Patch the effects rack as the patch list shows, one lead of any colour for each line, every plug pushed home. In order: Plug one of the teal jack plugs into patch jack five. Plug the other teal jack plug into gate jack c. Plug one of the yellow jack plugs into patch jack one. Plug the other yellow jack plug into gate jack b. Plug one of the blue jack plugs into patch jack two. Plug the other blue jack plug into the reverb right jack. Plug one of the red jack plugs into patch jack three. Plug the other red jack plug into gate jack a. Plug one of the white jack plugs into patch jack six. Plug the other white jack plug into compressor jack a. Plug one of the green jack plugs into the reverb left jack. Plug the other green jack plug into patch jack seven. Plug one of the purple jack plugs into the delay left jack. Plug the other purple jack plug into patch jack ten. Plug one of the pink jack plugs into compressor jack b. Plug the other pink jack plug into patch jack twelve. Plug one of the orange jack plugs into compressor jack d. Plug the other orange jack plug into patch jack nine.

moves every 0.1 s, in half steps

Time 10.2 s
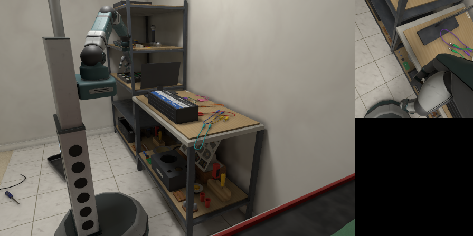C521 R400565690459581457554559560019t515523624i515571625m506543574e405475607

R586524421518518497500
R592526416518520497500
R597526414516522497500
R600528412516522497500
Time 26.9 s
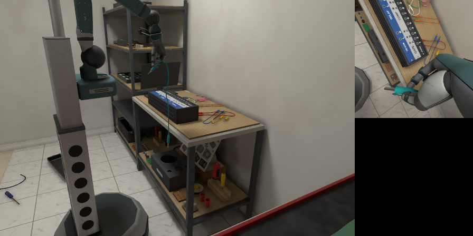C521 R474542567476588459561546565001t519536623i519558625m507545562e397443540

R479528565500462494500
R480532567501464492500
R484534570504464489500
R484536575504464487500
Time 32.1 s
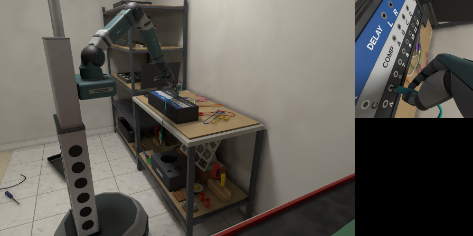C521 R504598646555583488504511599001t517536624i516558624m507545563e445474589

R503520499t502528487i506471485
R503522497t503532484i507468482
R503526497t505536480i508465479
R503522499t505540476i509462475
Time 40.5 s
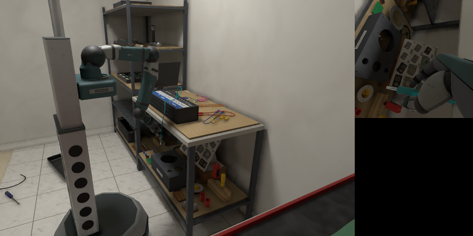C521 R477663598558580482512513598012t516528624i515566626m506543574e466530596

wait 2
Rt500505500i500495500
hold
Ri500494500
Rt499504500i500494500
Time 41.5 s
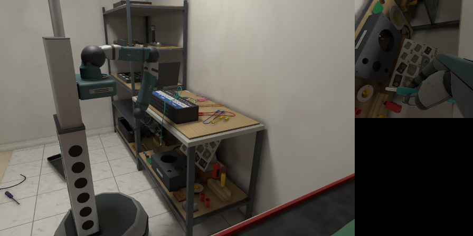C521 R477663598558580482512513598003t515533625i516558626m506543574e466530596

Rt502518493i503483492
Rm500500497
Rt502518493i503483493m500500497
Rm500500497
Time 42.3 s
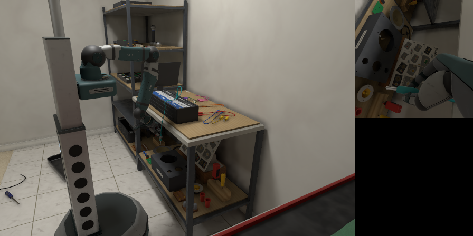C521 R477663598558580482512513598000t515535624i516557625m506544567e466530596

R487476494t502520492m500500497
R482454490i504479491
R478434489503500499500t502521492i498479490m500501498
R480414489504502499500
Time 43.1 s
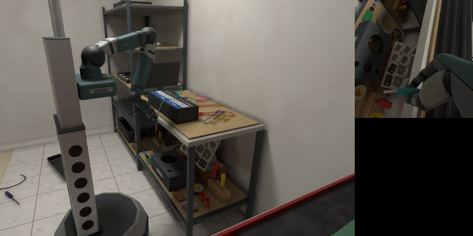C521 R472634597556581483514510598000t511536624i516555625m506545563e461501594

R508392515494500511500
R509390518493500510500
R511392518493500510500
R511394518493500510500
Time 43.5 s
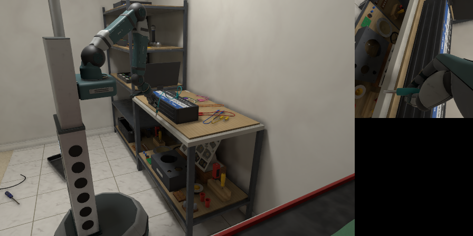C521 R473611600550584480513516598000t511536624i516555625m506545563e448472584

R510396516493500510500
R509398518493500510500
R509398518493502510500
R519412527498500506500
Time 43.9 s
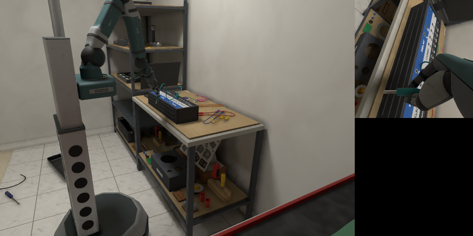C521 R474590604543587475512522597000t511536624i516555625m506545563e430454569

R532436544508498494500
R549460564515496486500
R559478578518496483500
R564488582519496481500t505522492
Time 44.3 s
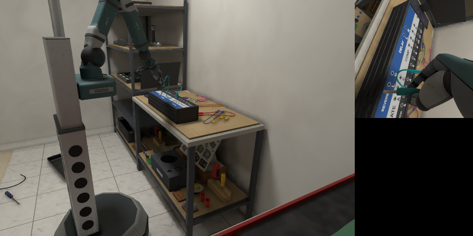C521 R483580616550585483512513598000t511536624i516555625m506545563e428452567

R562492581521496480500
R555506570519498479500
R542532551516498484500
R528552532510498489500
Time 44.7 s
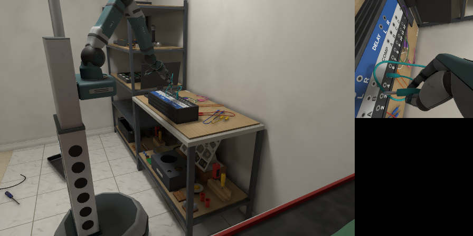C521 R495582630561579494511499599000t510536624i516555625m506545563e435459576

R515562518
R506548506503500499500
R502526501
hold
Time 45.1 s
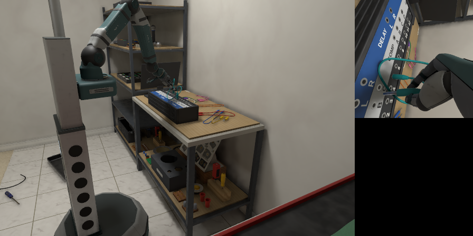C521 R498591632562578496511497599000t510536624i516555625m506545563e442466582

R498500499
hold
R500502500507502498500
R501504498516506495500
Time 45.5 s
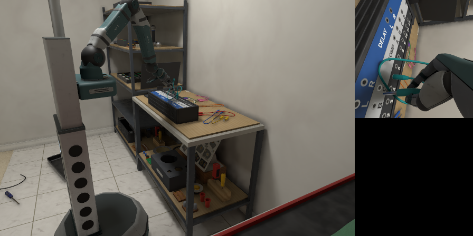C521 R497591632562578496511497599000t510536624i516555625m506545563e442467583

R499508497523508495500
R499508497525510495500
R499508497525508495500
R499508496523508493500
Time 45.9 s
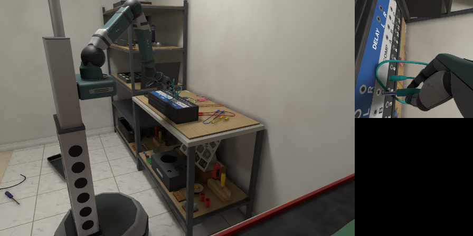C521 R497592632566575505517479596000t510536624i516555625m506545563e445471585

R499506496518506495500
hold
hold
R500500500
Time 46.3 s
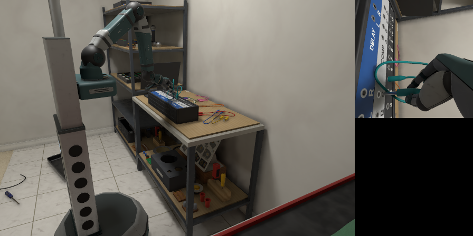C521 R497593632567574509519471594000t510536624i516555625m506545563e447474587

hold
R502504501
R502510501501500498500
R502514501
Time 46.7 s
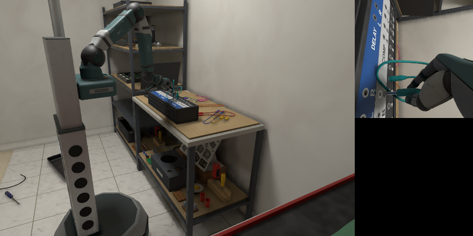C521 R498595632568573510519470594000t510536624i516555625m506545563e448475587

R500514500
R498514499
R498516499
R500512500
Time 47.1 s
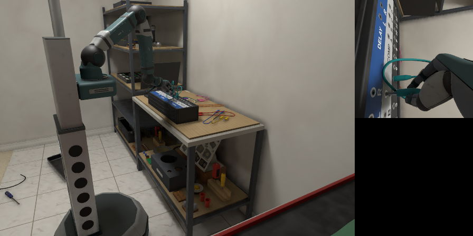C521 R497598632568573510519470594000t510536624i516555625m506545563e449478589

hold
hold
hold
R500502500t509533484i507469482
R502504501t511542476i509461474
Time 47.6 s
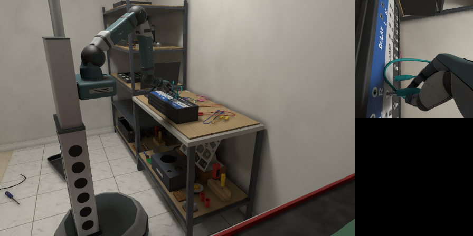C521 R498598632568573510519470594000t510536624i516555625m506545563e450478589

R502506501t511542475i509461473
R500510500t511542475i509460472
R501512498t512539477
R493516496t513533480i508464474
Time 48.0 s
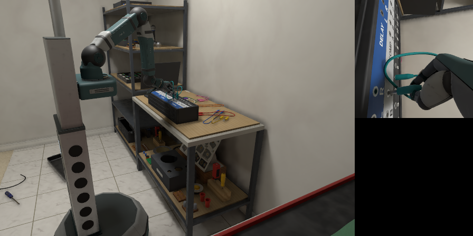C521 R499599633568572510519470593000t507548619i517549623m506545561e451480590

R493520496
R493524496
R493528496
R491532495
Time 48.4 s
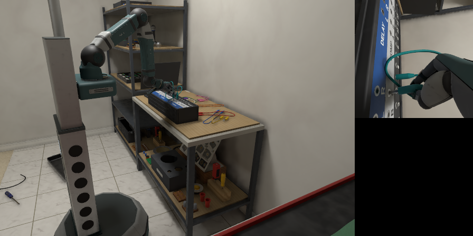C521 R499600633569572510519469593000t506550618i517549623m506546561e452481591

R491532495496500505500t515527483i508465475
hold
hold
hold
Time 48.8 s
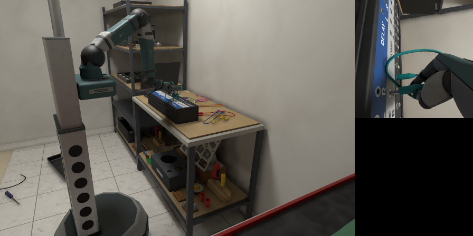C521 R500600633569572511519468593000t504551617i517548623m506546561e452482591

hold
R490528493
R490524493
R495510496
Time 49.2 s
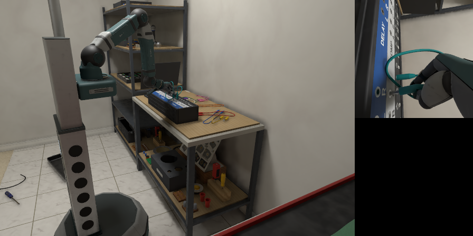C521 R500600633568572511519468593000t504551617i517548623m506546561e452482591

R498498499t515525486i508467476m500499502
R499498497t513514494i505478487m500500502
Rt509494503i500501499m500498507
R495500496t507482506i498516503m500497509
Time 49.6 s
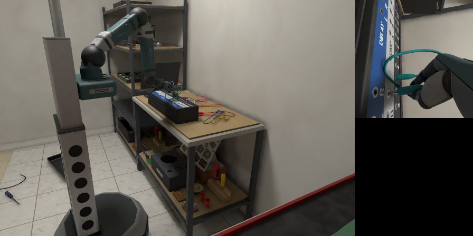C521 R500600634568573510519470593000t505549618i518547623m507546561e451480590

Rt508480506i498518503m500498513
Rt512482504i498516502m499500511
Rt510488502i499508501m499501508
Rt508493501i500501500m499501506
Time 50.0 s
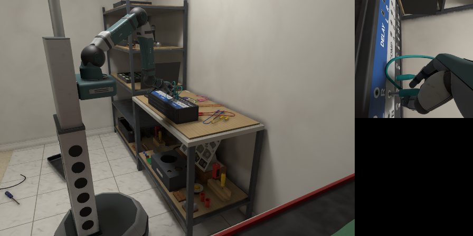C521 R499600633568573509519470594012t515528625i515566626m506544574e451480590

R501498498t502499500i500498500
R500496500495500503500t497504500m500500502
R500494500489498507500t496506500
R500490500485498508500
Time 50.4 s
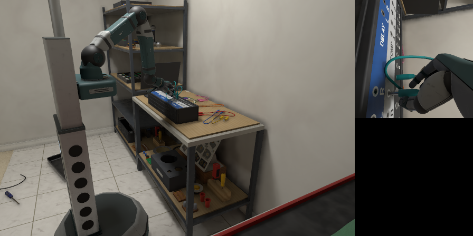C521 R499599633567574508519473594014t517526625i516565626m506544578e450478589

R498490499485496508500i500499500
R498490499487496508500t499502499m500500498
R496490499487498508500
R498490499487498508500
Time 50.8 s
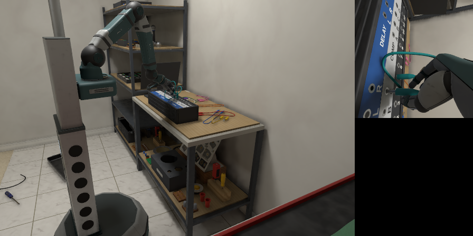C521 R499597632562579501518485597009t515530625i516564626m506544577e447473586

R498492499487496508500m500500498
R498502499487498508500
R498508499492498506500
R498508499495498503500
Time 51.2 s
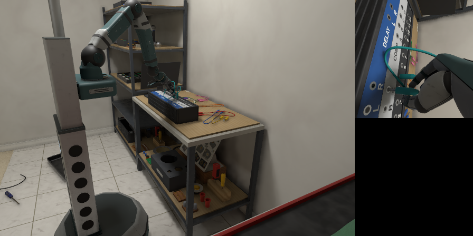C521 R498597632558582495517494598009t515530624i516564626m506544575e445471585

hold
hold
Ri500498500
Rt500504500i500495500
Ri500495500
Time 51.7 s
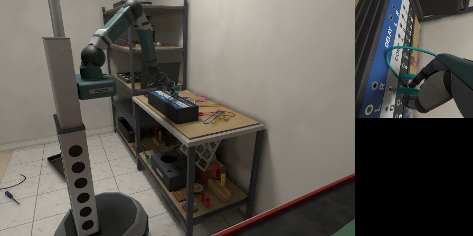C521 R498598632558582495516495599008t515530624i516562626m506544575e445471585

Rt500504500i500494500
Rt500504500i501494500
Rt500503499i501495498
Rt501512496i502486495m500500497
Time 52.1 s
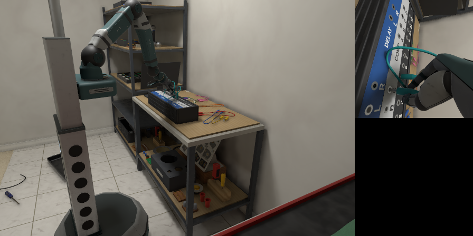C521 R498598632558582495516495598004t515533625i516559626m506544575e445471585

Rt502522492i504477490
R502504501t504536484i507465482m500500497
R502508501t507544475i510457472m500500497
R503512499t507544474i510458471m500500497
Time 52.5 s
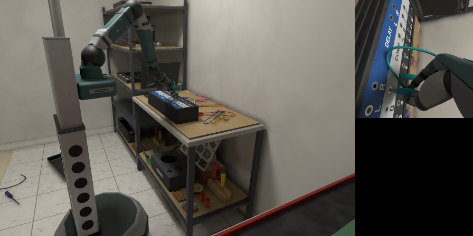C521 R498598632558582495516494598000t514535624i516556626m506544571e446471586

R501514498t507544474i510457471m500500497
Rm500500497
R501510498499500502500i510456470m500500497
hold
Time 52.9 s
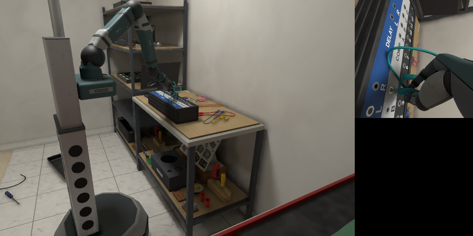C521 R498599632558582495517494598000t513536624i516557626m506544567e446472586

Rt508543474m500500497
R501510498
R501514496
R501518496m500501497
R501520496
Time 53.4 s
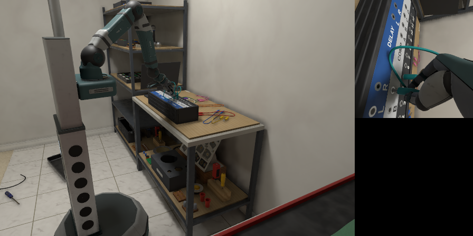C521 R498600632558582495517494598000t513536623i516557626m506545564e446473586

R503518497
R504516495
R502514492497502501500
R500514494
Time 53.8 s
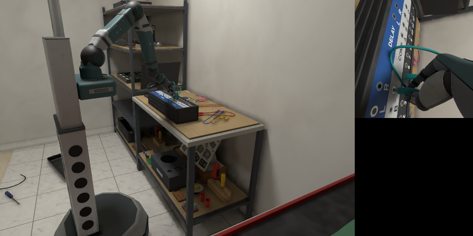C521 R498600632558581495517494598000t513537623i516558626m506546562e447473587

R497514495497500501500
R499514497
R500512500
R501512503
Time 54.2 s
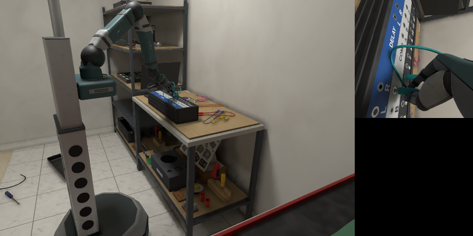C521 R498601632558581496517494598000t513537623i516558626m506545562e447473587

R505512504497500501500
R508510501
R509510499
R508512496
